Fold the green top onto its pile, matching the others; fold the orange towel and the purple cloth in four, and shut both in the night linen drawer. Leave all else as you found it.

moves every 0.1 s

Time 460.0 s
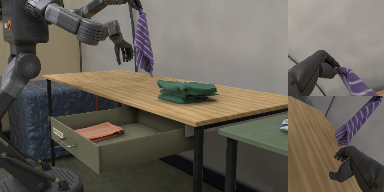C510 R471532705507599516540483590050t515514624i521579625m504580625r487580621l472582609e444493599 L495456768557567547448574457000t515460625i522448626m504456624r487453622l472451609e393470777

R500506492 L515505488500497500500e511487480
R500506492500499500500 L515504487500497500500e511482479
R499506492 L515504487500497500500e511482477
R499506492500499500500 L514504488500496499500e510484475
R499506493500499500500 L514505488500496500500e510486471
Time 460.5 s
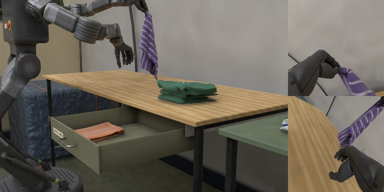C510 R472535701507598516538483591050t515514624i521579625m504580625r487580621l472582609e442492595 L504460761554567551451574455000t515460625i522448626m504456624r487453622l472451609e398463766

R500505493500499500500 L512505489500497500500e507488474
R499503496 L503509497499498500500e502492490
L492513507498499501500e497496509
R498499501 L486516514497499502500e495498518
L485517514497499502500e493502519
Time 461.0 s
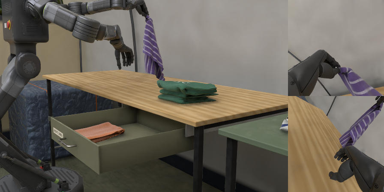C510 R472537699507598516538483591050t515514624i521579625m504580625r487580621l472582609e441490594 L504467762551569551452572451000t515460625i522448626m504456624r487453622l472451609e399459765

L485517512498499502500
L486516511498499502500
L486516511498499502500
L486516512498499502500
L485517512498499503500
